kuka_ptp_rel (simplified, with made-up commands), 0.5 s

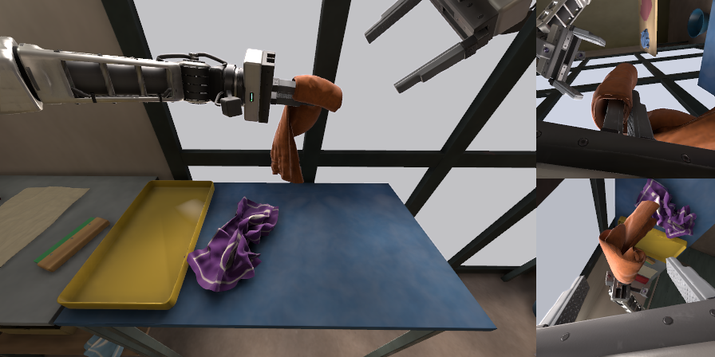R joints 107 54 -67 86 122 -87 109, 473 -188 444, 24 67 -70, -82 -24 -51, 100. L joints 112 28 -112 86 23 38 -26, 490 -78 382, -1 -99 -10, 31 9 -94, 7. Torso joints 377. Base. Head 0 39. Camera 125 0 481, 78 0 -63, 0 -100 0

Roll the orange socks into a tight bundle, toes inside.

L: PTP_REL {A1 1.65, A2 -0.93, A3 1.74, A4 -2.11, A5 -11.66, A6 1.41, A7 -17.19}
L: GRIP(7.7)
